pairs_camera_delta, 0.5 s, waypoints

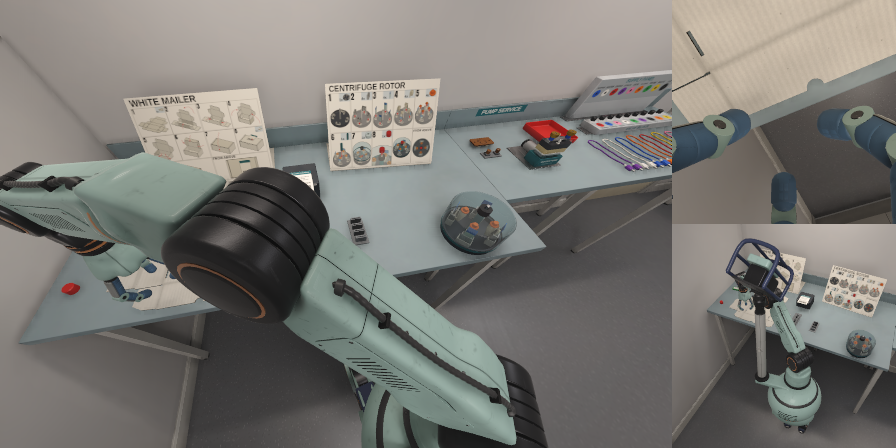R -397 119 495, -1 60 80, 72 56 -41, 49, tips 0 -33 146, 28 16 146, -28 16 147. Base. Head -17 53. Camera 1477, 0 -60 -80

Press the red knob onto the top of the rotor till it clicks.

position x=+0 y=+0 z=+0 grip=+1 thumb thumb_x=+0 thumb_y=+0 thumb_z=+0 index index_x=+0 index_y=+0 index_z=+0 middle middle_x=-1 middle_y=+0 middle_z=+0 | base forward=+13 left=+81 turn_left=+0.0
